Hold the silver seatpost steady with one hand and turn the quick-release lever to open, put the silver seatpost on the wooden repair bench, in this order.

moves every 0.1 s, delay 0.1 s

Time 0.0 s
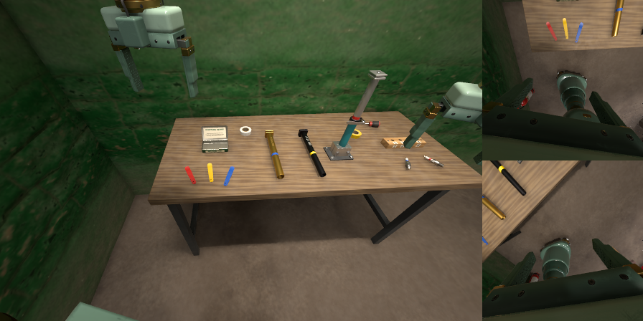C544 R606560318500600501591500458110e627525252 L463537338500600499597500478110e405502301

hold
B501499500
B503496501
R500500500 L500500500 B505493502
B507489503
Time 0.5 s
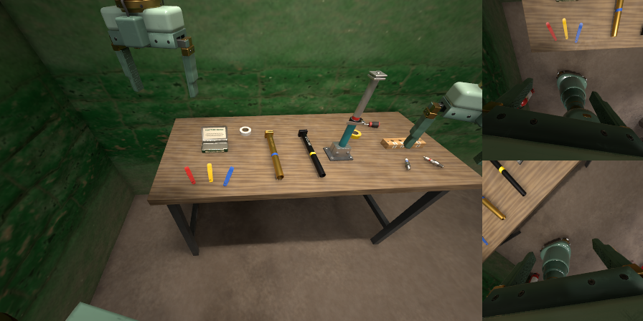C544 R606560318501600501591500458110e627525251 L463537338500600499597500478110e405502301

B510486504
L501499499 B513482504
B515479505
B517476506
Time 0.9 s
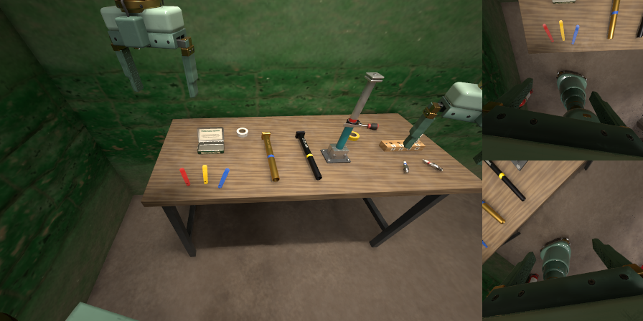C544 R606560318501600501591500458110e626525251 L463537338500600499597500478110e404502301

B519473507
B521470508
B523468508
B524467508
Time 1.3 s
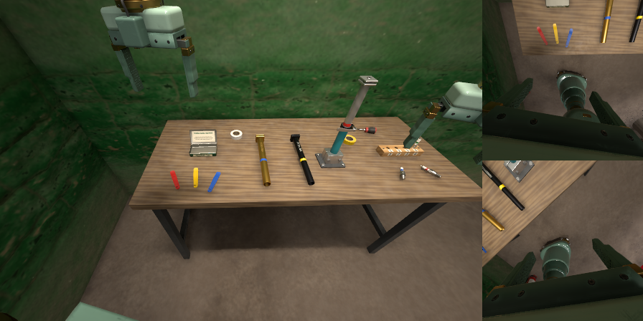C544 R606560318501600501591500458110e625525251 L463537338500600499597500478110e403501301

B525465509
B526463509
B527462509
B528462509
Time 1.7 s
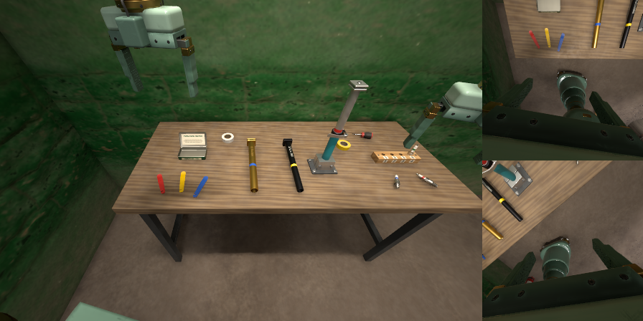C544 R606560318501600501591500458110e625525250 L463537338500600499597500478110e403502301

B527462510
B527462510
B527463509
B526464509
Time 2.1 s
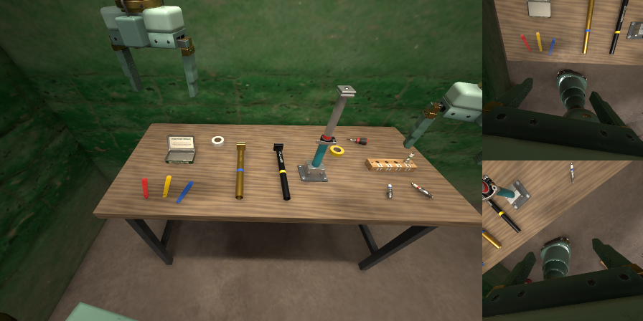C544 R605560318501600501591500458110e625525250 L463537338500600499597500478110e403501300

B525465509
B524466509
B523468508
B521470507
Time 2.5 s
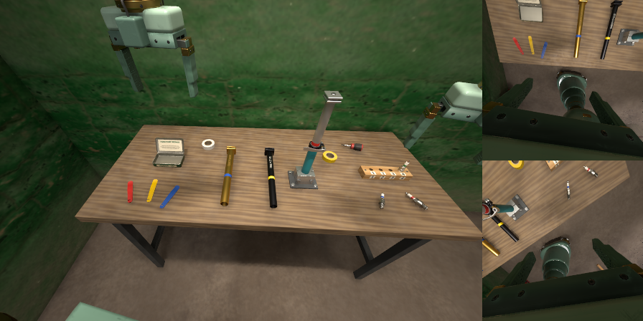C544 R605560318500600501591500458110e625525250 L463537338500600499597500478110e403501301

B519473507
B518476506
B515479505
B513482504
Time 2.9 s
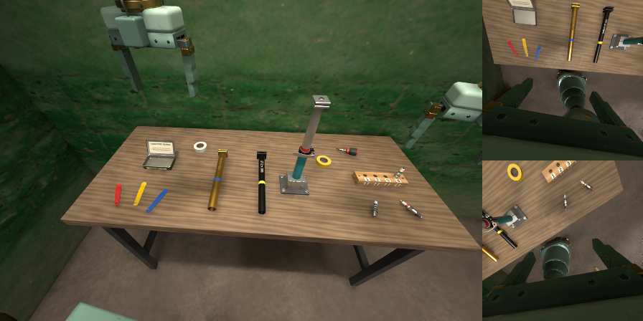C544 R605560318500600501591500458110e625525251 L463537338500600499597500478110e403501301

B510485504
B508489503
B505493502
hold
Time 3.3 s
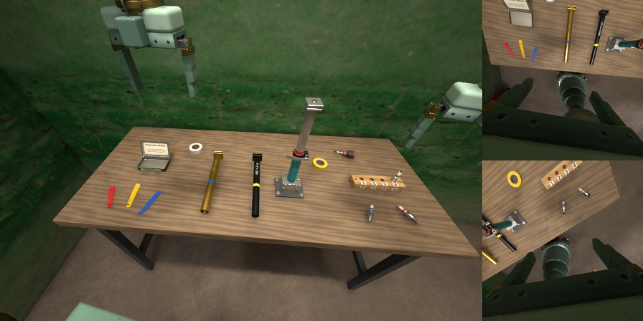C544 R605560318500600501591500458110e626525251 L463537338500600499597500478110e404501301

hold
hold
hold
hold
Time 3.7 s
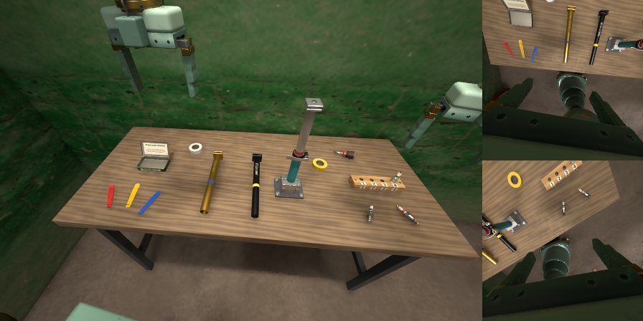C544 R606560318501600501591500458110e627525252 L463537338500600499597500478110e405501301

R496500502503498502500 L505503501501502499500
R491501505506495503500 L509508502502504497500
R487502509509491505500 L515513503504507496500
R484503512512489507500 L520516505505509495500
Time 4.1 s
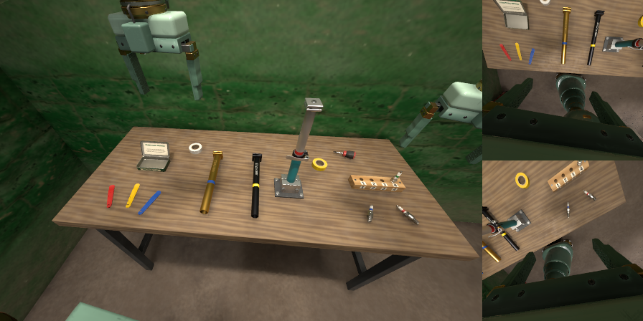C544 R603560320497600507593505463110e627527251 L466539339502600501596498474110e405503302

R483504513513489508500 L523517506505510495500
R483505513514489508500 L523517506505510494500
R483505514514488508500 L522517506505510494500
R484505514514488508500 L521517506505510494500
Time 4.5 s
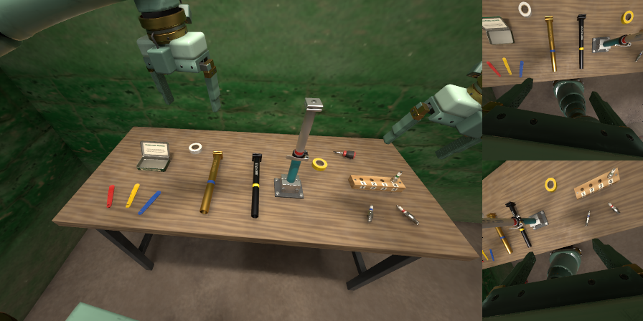C544 R596562325484596524596520482110e628534250 L475547342510599507591493460110e407510306

R485505514514489508500 L522517506505509494500
R486505514514489508500 L522516506506509494500
R486506514514489508500 L522516505506510494500
R486506513513489508500 L522516505505510495500
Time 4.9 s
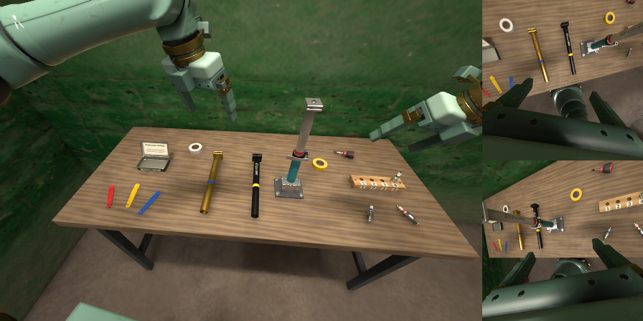C544 R590565332469587538595532504110e629542247 L485554344520597513584490446110e409518310

R486506514513489507500 L522517506505509495500
R487506514514489507500 L522517506505509494500
R488507514514489508500 L521516506505510494500
R487506514514489508500 L522516505506510494500
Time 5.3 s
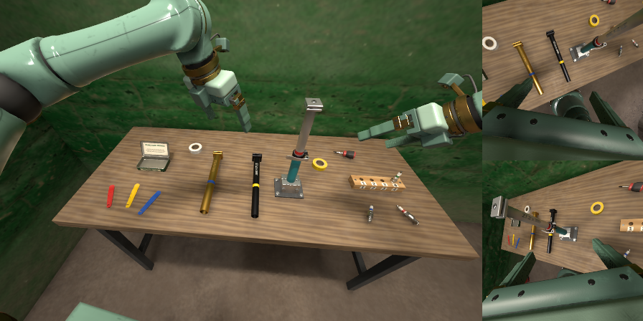C544 R584568338453574548588539527110e628550247 L494562347529594516574488434110e412526313

R487506514514489507500 L522517505506510494500
R487507513514489507500 L522516505505509494500
R486507513514489507500 L522516505505509494500
R486506513514489508500 L522516505505509494500
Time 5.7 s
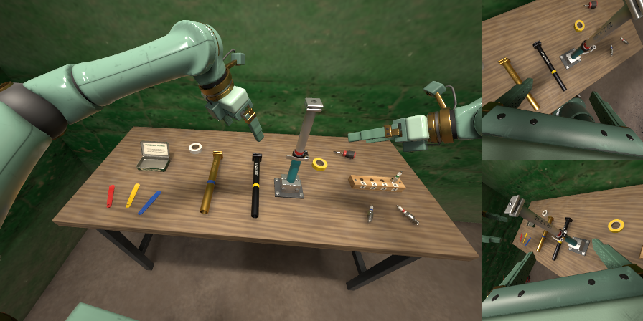C544 R579571344437558551577540549110e625559248 L504569349539590517563488423110e416535315

R486506513514489507500 L521517505505510494500
R485506512514489507500 L521517505506510495500
R484506512514489507500 L522517505506509495500
R483505512514489507500 L523517504505509494500
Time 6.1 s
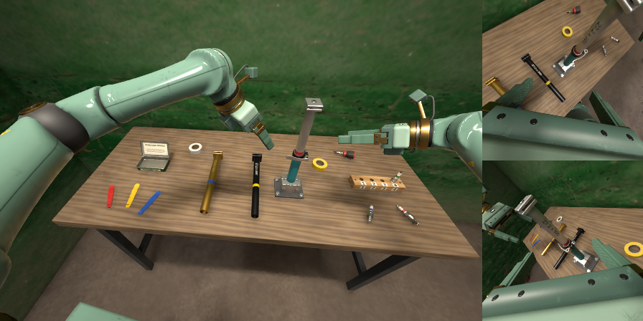C544 R572573350423541550563535569110e619568252 L513577352548586518550490414110e420543316

R481505511514489507500 L522518504505509494500
R480504511514489507500 L521518504505509494500
R478503510514489506500 L522518503505510494500
R476502509514489506500 L522519504506510495500
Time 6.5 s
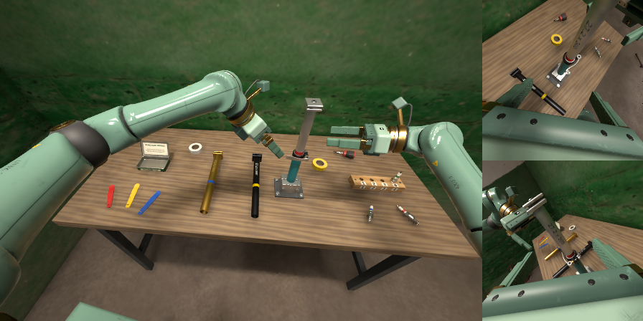C544 R564576355412523542547525585110e609575260 L523585353558580516536492407110e426552316

R474502509514490506500 L523519504506509495500
R473501508514490506500 L522518503505509494500
R474500506512490505500 L519517502504508495500
R476499505510492504500e471493521 L516515502504507496500
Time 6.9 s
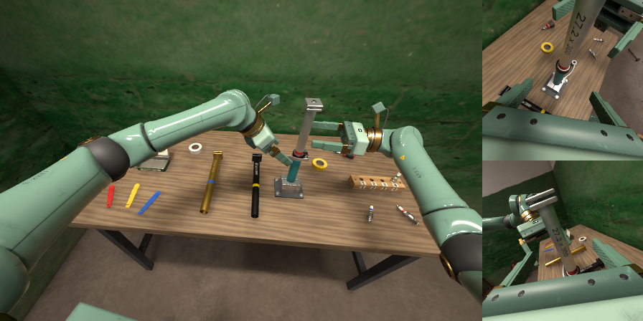C544 R553577359405507530530509595110e596576269 L533593355566574512522497403110e432560314

R480499503508494503500e474493517 L513511501503505497500
R484500502505496502500e482494512 L509507500502503497500
R491499500503498501500 L504504500
L501501500501501500500
